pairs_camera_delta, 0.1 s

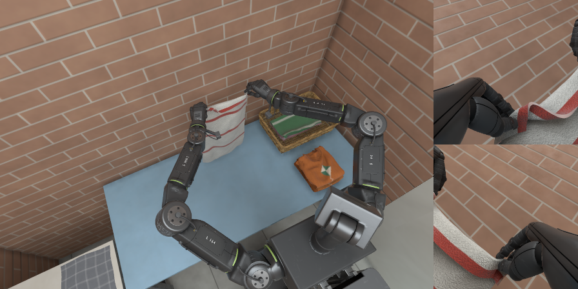R 136 -232 1093, -48 -4 87, -56 -76 -35, 0, tips 10 35 103, 18 45 106, 0 45 107, -11 39 103, -24 40 92. L -51 -152 1059, 14 -28 95, 12 96 26, 1, tips 14 -30 105, 18 -44 106, 5 -43 106, -11 -40 104, -23 -40 92. Base. Camera 1328, -7 -52 -85

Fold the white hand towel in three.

R: position x=-8 y=-12 z=+21 rotation rx=+0.0 ry=-0.6 rz=-0.7 thumb thumb_x=+6 thumb_y=+23 thumb_z=-12 index index_x=-2 index_y=-17 index_z=-8 middle middle_x=+4 middle_y=-10 middle_z=-5 ring ring_x=+0 ring_y=+0 ring_z=+0 | L: position x=-14 y=-9 z=+21 rotation rx=+0.6 ry=+4.2 rz=+0.0 grip=-1 thumb thumb_x=+3 thumb_y=-30 thumb_z=-14 index index_x=-2 index_y=+19 index_z=-9 middle middle_x=-1 middle_y=+10 middle_z=-5 ring ring_x=+1 ring_y=+2 ring_z=-1 little little_x=+0 little_y=-1 little_z=+0 | base forward=+0 left=+0 turn_left=+0.0
